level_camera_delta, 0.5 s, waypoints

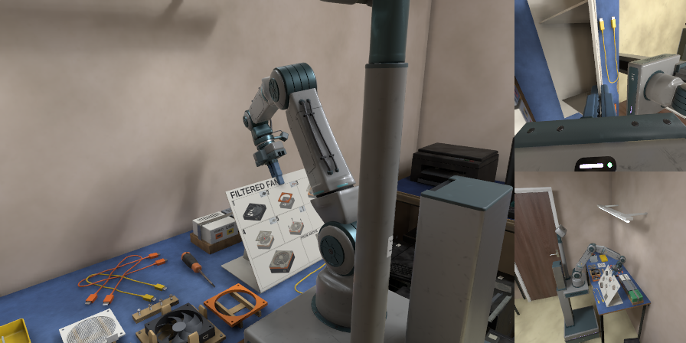R 62 358 1096, 32 87 -37, 58 -49 -66, 3. Base. Camera 612, -1 28 96, 100 3 0

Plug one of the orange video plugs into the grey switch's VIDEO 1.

R500499500500500500530 B500500500
